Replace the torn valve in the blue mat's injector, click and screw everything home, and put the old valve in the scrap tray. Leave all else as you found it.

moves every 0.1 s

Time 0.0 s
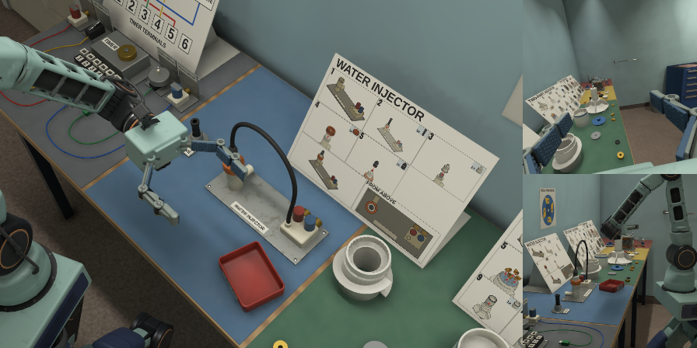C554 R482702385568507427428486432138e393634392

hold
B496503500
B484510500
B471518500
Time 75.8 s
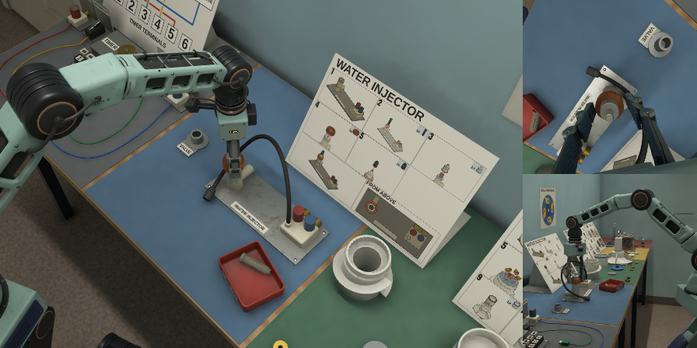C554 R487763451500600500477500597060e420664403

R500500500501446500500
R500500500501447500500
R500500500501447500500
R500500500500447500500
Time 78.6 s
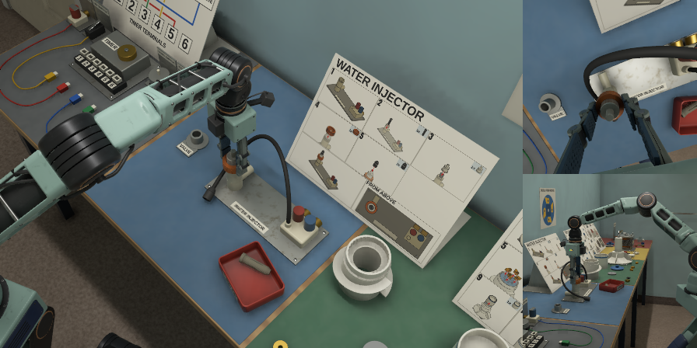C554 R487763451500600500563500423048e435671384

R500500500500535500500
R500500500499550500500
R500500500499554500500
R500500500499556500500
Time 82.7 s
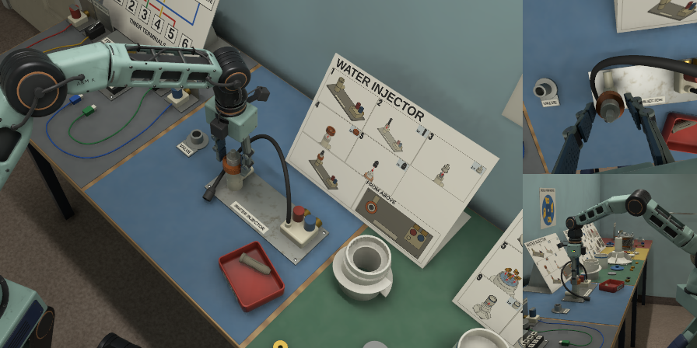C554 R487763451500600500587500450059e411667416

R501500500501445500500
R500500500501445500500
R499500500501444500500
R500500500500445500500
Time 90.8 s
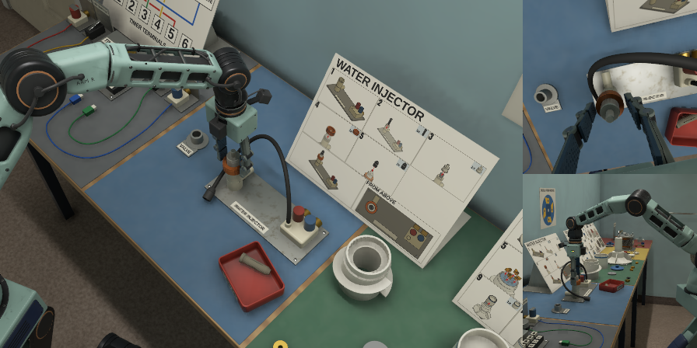C554 R487763451500600500579500439059e411667416

R500475500501452500500
R500475501501448500500
R500475500500449500500
R499475499500449500500
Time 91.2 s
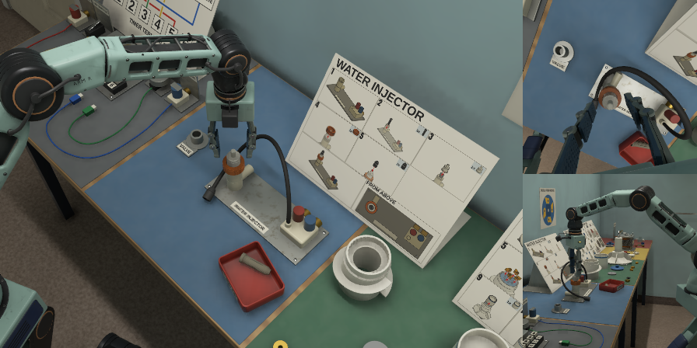C554 R487752451500600500600500510059e412662410

R496479497500449500500
R493484493500448499497
R487492488500448497500
R482497484500448496495
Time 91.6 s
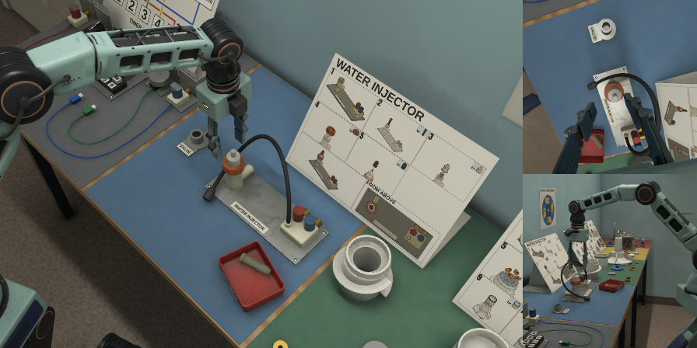C554 R485745449502600500571499570056e409656403

R479499482499448496500
R480501481499449496500
R480502482499449496500
R480504482500449496495
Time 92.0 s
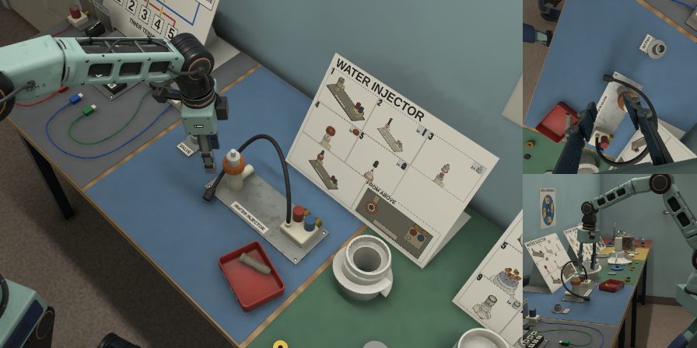C554 R475745440508600503492498600054e401645392

R482512485501449495500
R485522487502451494497
R491535492505457493500
R497545497507464493500
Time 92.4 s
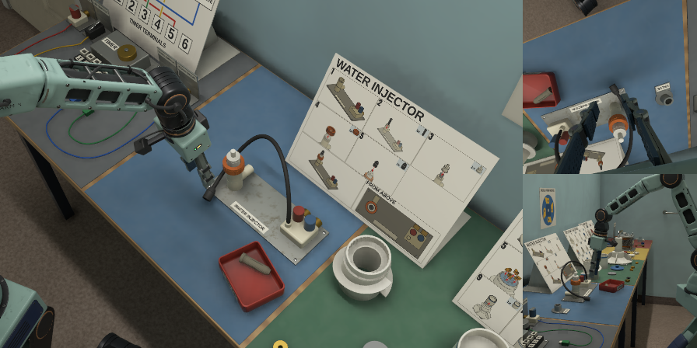C554 R469755435512598514428499569046e398641383

R500544499507472494500
R500535501506478495500
R499520500504487497500
hold
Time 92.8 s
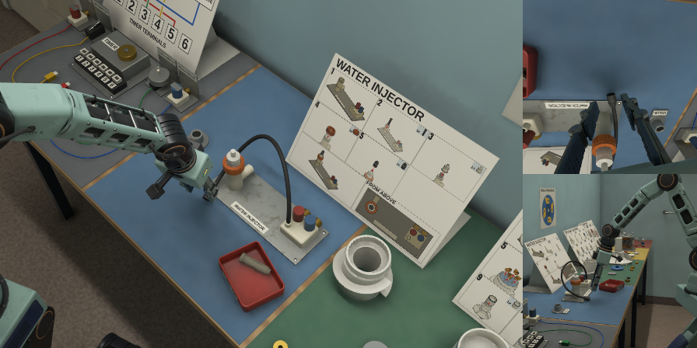C554 R469769435512596526410500543046e407644379

hold
hold
R504507508494502504500
R507514516488505507500
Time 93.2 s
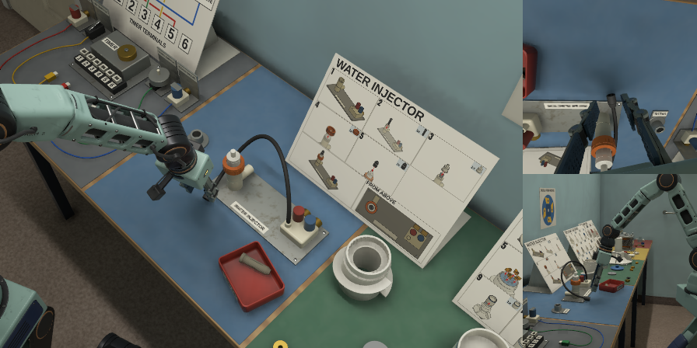C554 R469771436511597524410500543046e408645381

R509519520484506508500e520526541
R508518516485506507500
R506520510490504504500
R502522505
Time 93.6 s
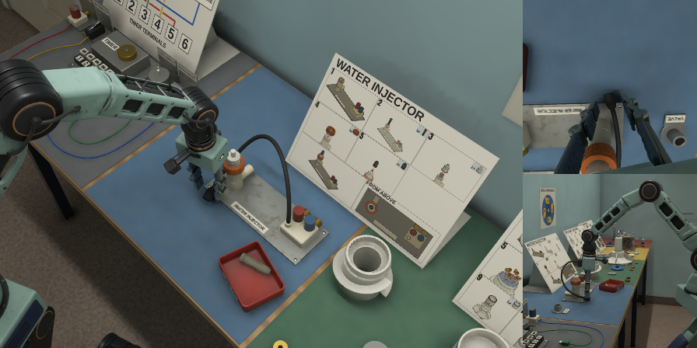C554 R473779443502600503413500550046e416657397

R500514501500500500500
hold
hold
R500499500500500500460
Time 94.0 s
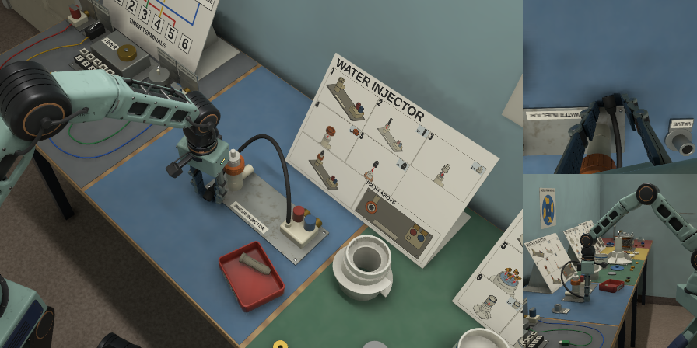C554 R473783443502600503413500550046e417659398

R500500500500500500460
R500500500500500500460
R500500500500500500466
hold
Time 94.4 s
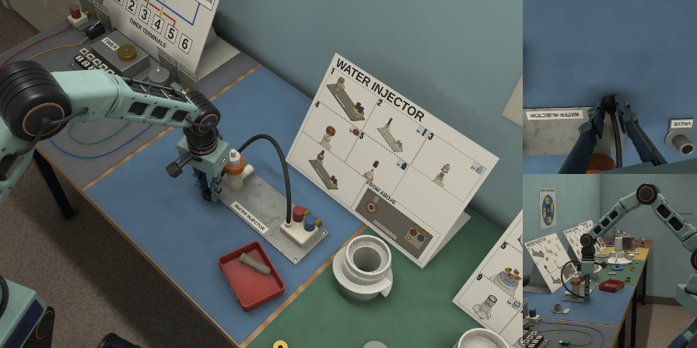C554 R473783443502600503413500550022e417659398

hold
hold
hold
R497489502504499494500
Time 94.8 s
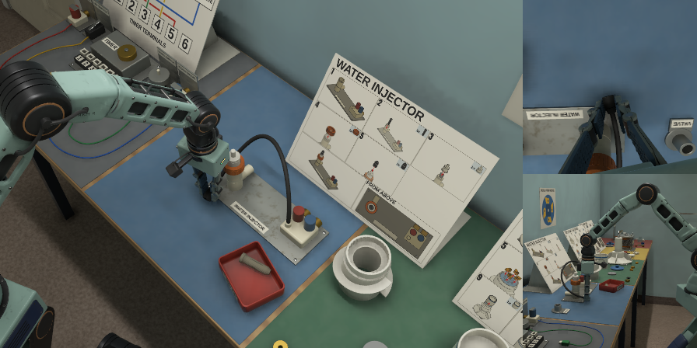C554 R473782443502600503413500550021e417659398

R494478503508498488500
R493471503510497485500
R495472503511498486500
R497474504512501487500
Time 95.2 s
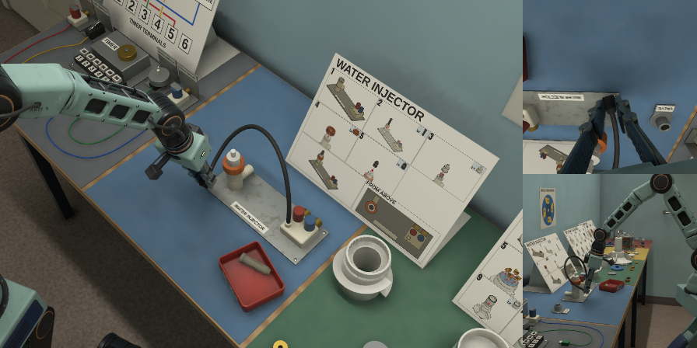C554 R470770445523595520413511548021e405647390

R500475504513503488500
R502477504513504489500
R503477504513505489500
R503477505514505488500
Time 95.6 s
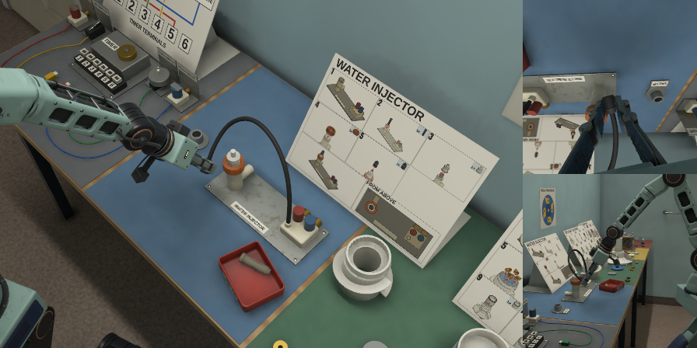C554 R471761447538586534418515555021e395640383

R503476505514505488500
R503477505514505488500
R504479505514505489500
R507482504514505489500
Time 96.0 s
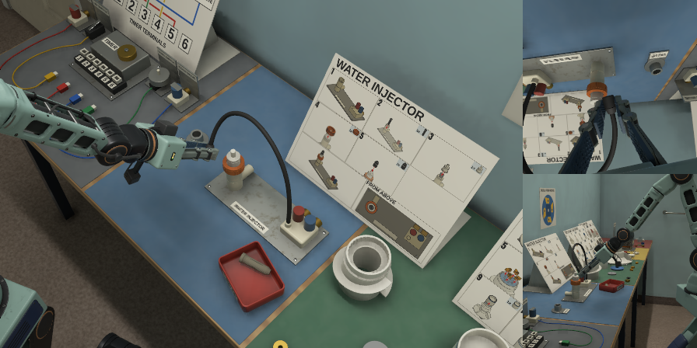C554 R472751449555569547425516564021e391637377

R509485502514504489500
R511490501515501490500
R513494501517497492500
R515498501518496493500
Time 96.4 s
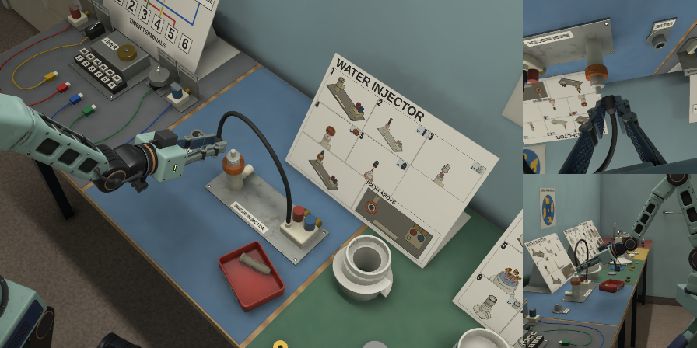C554 R477746449564545562428509569021e397639375

R517500500518496493500
R517502498517496493500
R517502497516497493500
R511501498510498495500
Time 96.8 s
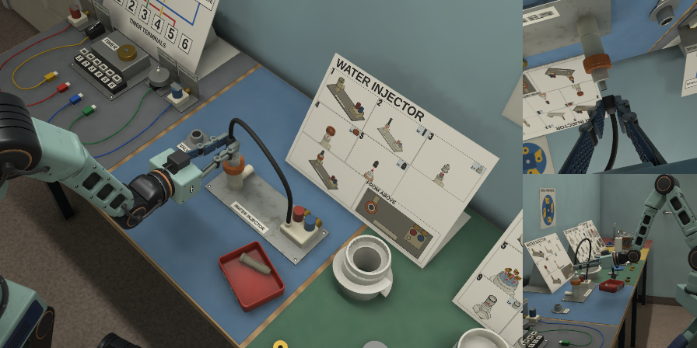C554 R484747449564523573425500566021e416649373

hold
hold
hold
hold
R500504499
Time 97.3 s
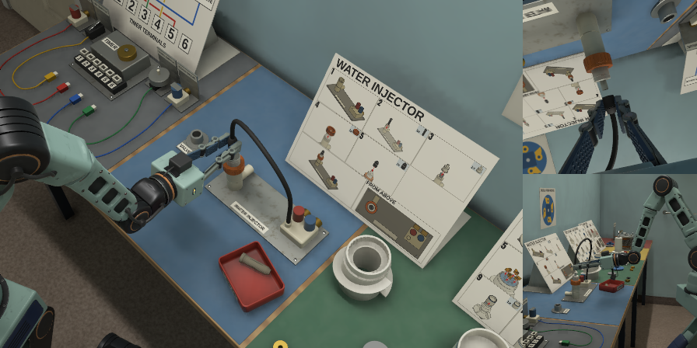C554 R484747449564522574424500566021e418651373

R500508498501499500500
R501508499501496500500
R502506499500492500500
R502504499500490500500
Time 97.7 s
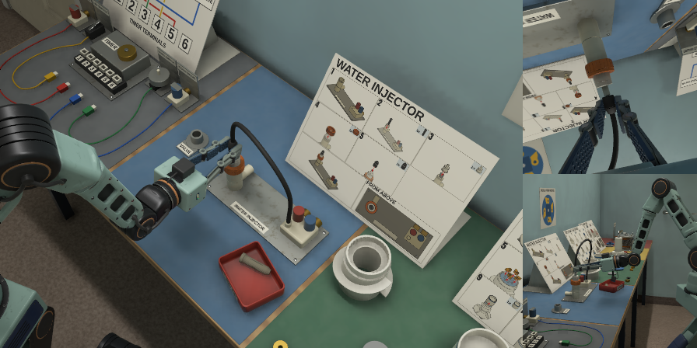C554 R485750448561521576422500562021e422653371

R501503499500489500500
R501502499500489500500
R501502499500489500500
R500502500500493500500
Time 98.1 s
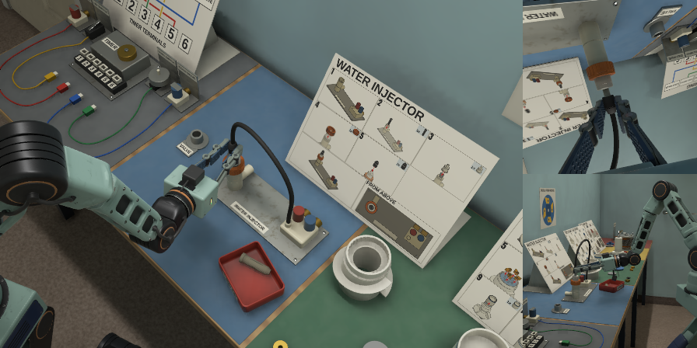C554 R485751448546521586412500547021e425656367

hold
R500499500
hold
hold
hold
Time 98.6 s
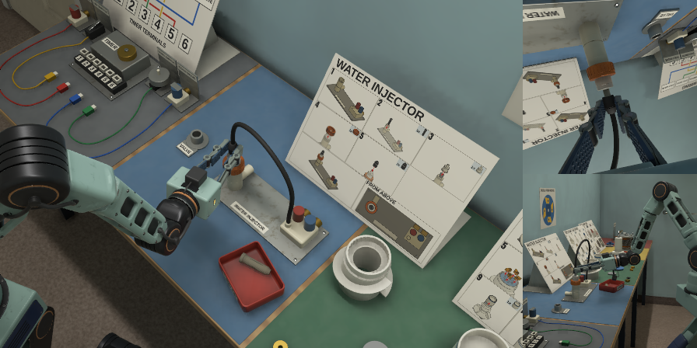C554 R485752448544521587411500545021e426656366

R500507500
R500514500
R500517500
R500515500
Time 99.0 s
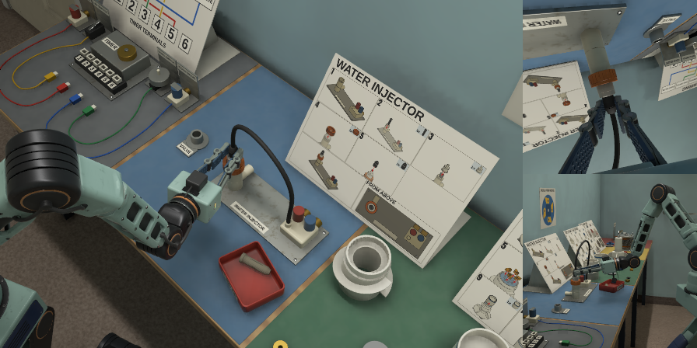C554 R485755448544520587411500545021e429660366

R500515500
hold
hold
hold
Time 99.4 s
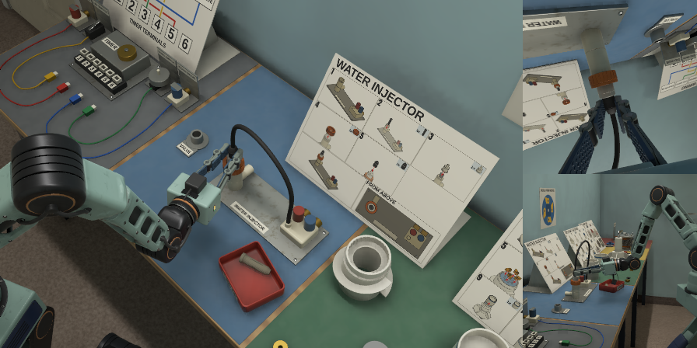C554 R485755448545518588411501545021e431661367

hold
hold
R500505500
R500499500
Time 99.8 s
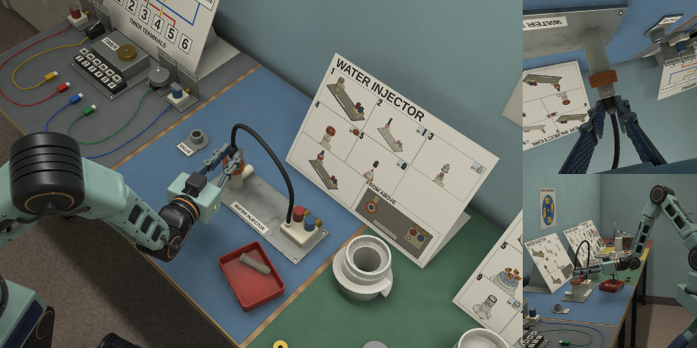C554 R485755448544519587411501545021e430660367

R500497500
hold
hold
R500498500501500500524
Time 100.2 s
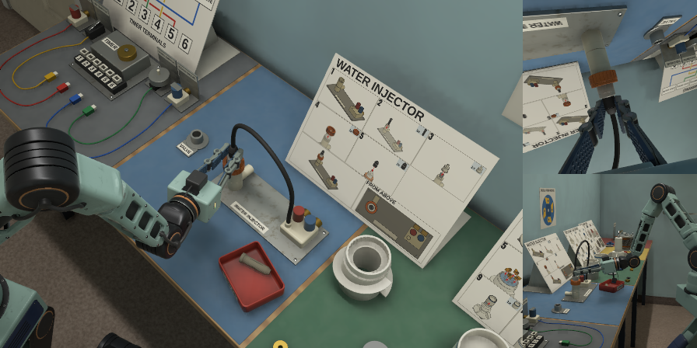C554 R485755448544522587411501545021e428659367

hold
hold
hold
hold
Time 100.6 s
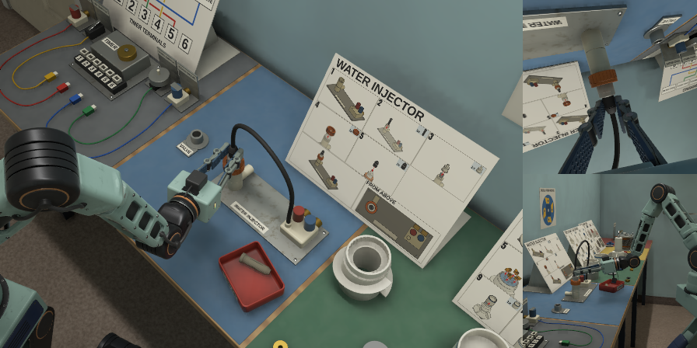C554 R485754448544521587411501545025e428659367

hold
hold
hold
R497499494496501502500
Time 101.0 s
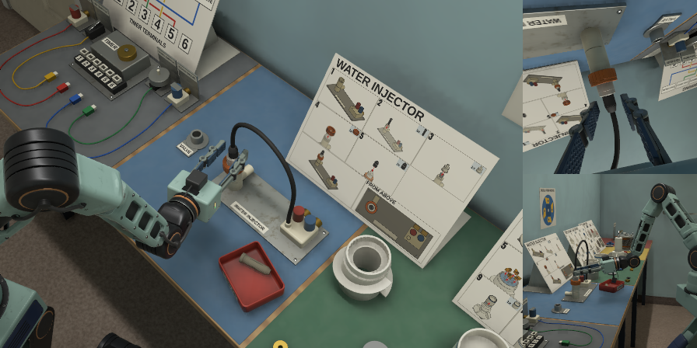C554 R485755448544522587411500545045e428659367

R492496485491502505500
R487492476487504507510
R485491471486507509500
R484489470488509508523
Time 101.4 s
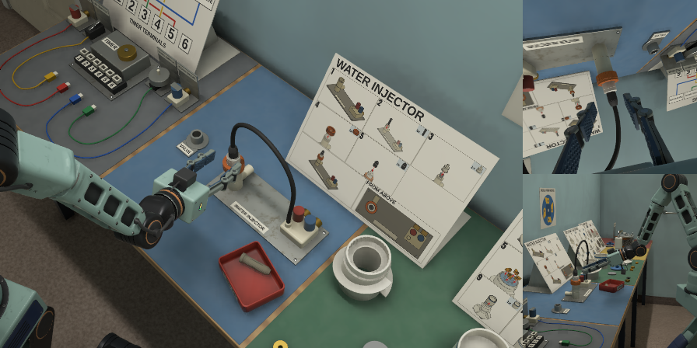C554 R480751437548541577415500553057e412646366

R485488471490510506500
R490491479493508504500
R495496490
hold
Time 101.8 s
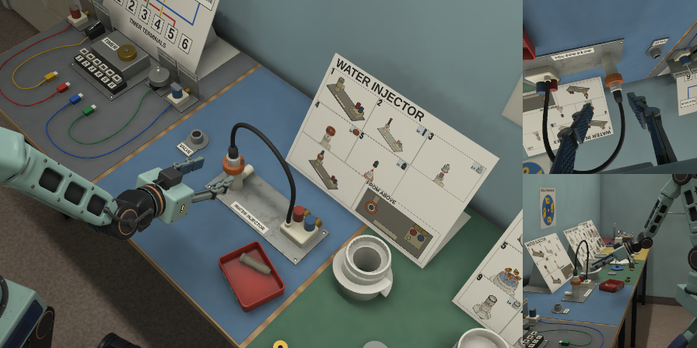C554 R476748430552550569420500560070e397638365

R501501500500500501500
hold
hold
hold
